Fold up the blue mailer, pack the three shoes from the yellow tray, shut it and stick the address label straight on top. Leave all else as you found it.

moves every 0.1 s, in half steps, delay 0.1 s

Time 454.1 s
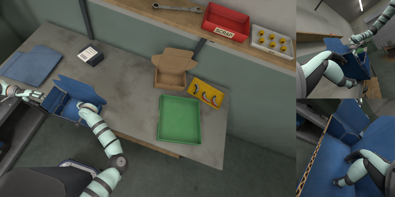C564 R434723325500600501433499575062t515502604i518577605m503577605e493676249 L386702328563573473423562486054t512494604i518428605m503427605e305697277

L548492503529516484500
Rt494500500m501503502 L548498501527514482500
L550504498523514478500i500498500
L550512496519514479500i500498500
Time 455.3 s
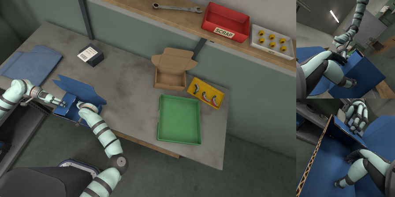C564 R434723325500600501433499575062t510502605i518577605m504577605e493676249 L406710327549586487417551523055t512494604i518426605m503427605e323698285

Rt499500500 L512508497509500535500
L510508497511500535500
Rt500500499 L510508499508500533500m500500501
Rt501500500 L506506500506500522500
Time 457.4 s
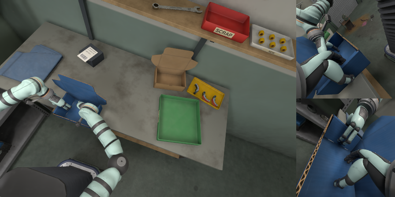C564 R434723325500600501433499574062t511502604i518577605m504577605e493676249 L406719328497600501405497532030t513480604i518440605m503436605e328685295

L498504502t500490498i500506499m500504499
Rt508501500 L498504502500500502500t501490498
L498502500t501489498i500506499m500503500
L496504500t501489498i500508499m500503500
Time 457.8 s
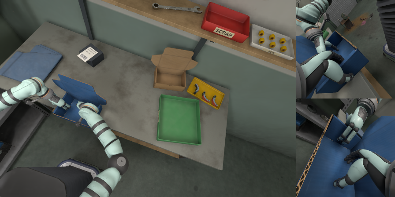C564 R434723325500600501433499574062t512502604i518577605m504577605e493676249 L405719328496600502405496532023t513477603i518442605m503440604e328685296

Rt507501500 L496504502t501488497i500509498m500503500
L496504502498500498500t501487496i500512497m500505499
L494502502498500494500t501486496i499512497m500505499
Rt503501501 L492500503497500492500t501485496i499513497m500505499
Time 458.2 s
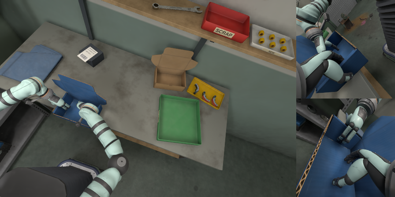C564 R434723325500600501433499574062t516502604i518577605m503577605e493676249 L404719328497600501405497532020t513475603i518442605m503441605e327685295

Rt501501501 L492500503497500490500t502485495i499514496m500506498
L492498505495500488500t502485495i500516495m501507497
Rt500501500 L492496505495500488500
Rt499501500 L494494502497500488500t502485494i499517494m501509497
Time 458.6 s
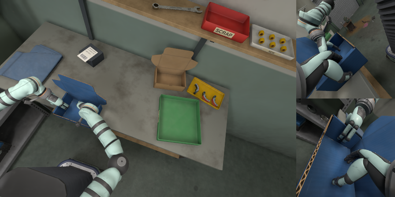C564 R434723325500600501433499574062t516502605i518577605m503577605e493676249 L403719329505600499405505532015t513471602i518444605m504443604e325687294

Rt499501500 L494492502497500488500t501485495i499516495
Rt498501500m499501501 L496492502497500490500t502485495i499515495
Lt502485494i500514495m500505499
Rt497501500 Lt502483493i500515494m500506499
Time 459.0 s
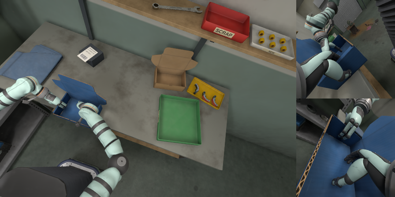C564 R434723325500600501433499574063t516501605i518577605m503577605e493676249 L402719329512599497406512532005t513466602i517450604m504448603e323688292

Rm500501501 Lt502482492i499516493m500507498
Rt496502500 L500494500t502480491i499517493m500507498
Lt503478490i499518492m500508497
Rt495502500 Lt503477489i499520492m500509497
L500498498500500504500t503476488i496520491m500510496
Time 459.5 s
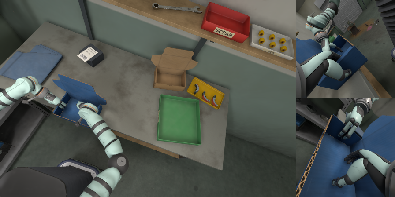C564 R434723325500600501433499574063t515501604i518577605m503577605e493676249 L402719329512599497406513532003t514466603i521450605m504450604e323688292

Rt494502500 L500504498503500510500
Rt494502500 L502512500503500514500
Rt493502500 L502516502503500516500
L502518502503500514500t502486494i501512495m500505498
